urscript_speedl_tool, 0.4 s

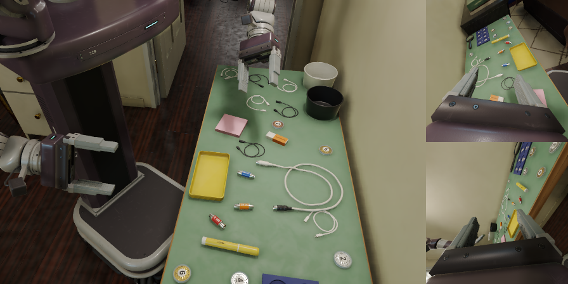R -204 493 436, 98 16 -6, -17 91 -37, 84. L 114 476 705, -7 55 -83, -77 50 39, 79. Base. Camera 660, 0 69 72, 100 0 0

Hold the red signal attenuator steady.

speedl(in_tool([-0.012, 0.010, 0.049, -0.30, -0.06, 0.65]), a=5) # right
rq_move(47) # right
speedl(in_tool([-0.011, -0.020, 0.050, -0.17, -0.30, 0.32]), a=5) # left
rq_move(54) # left
set_base([0.000, 0.000, 0.000])
